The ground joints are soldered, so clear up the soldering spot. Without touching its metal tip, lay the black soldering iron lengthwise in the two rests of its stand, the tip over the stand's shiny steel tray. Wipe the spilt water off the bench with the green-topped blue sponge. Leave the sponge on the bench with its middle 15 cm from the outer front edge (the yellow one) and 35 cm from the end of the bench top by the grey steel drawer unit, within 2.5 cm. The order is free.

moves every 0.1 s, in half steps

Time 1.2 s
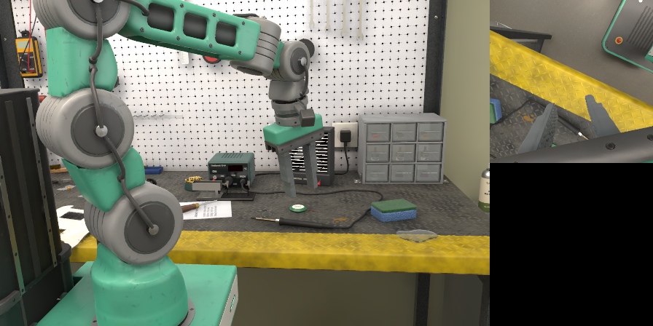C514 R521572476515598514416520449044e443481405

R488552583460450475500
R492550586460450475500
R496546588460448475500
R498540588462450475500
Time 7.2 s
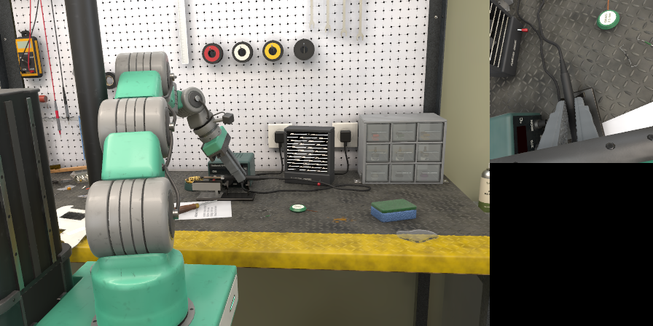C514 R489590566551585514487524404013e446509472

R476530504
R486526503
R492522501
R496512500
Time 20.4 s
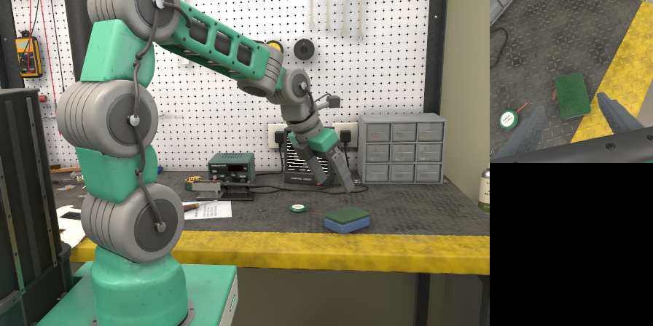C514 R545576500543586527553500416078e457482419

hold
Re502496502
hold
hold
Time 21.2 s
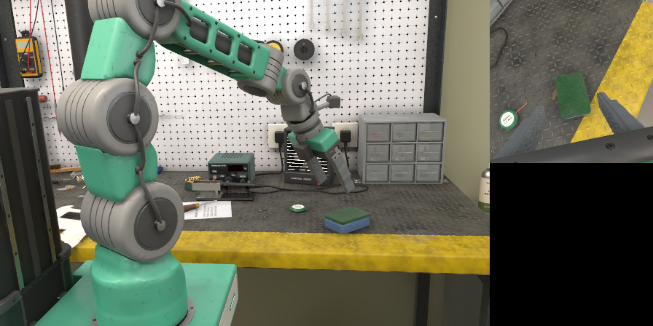C514 R545576500543586527553500416078e457481419

hold
hold
hold
hold
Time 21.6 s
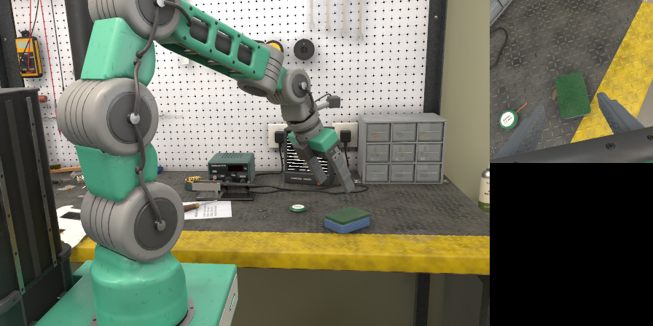C514 R545576500543586527553500416078e457481419

done
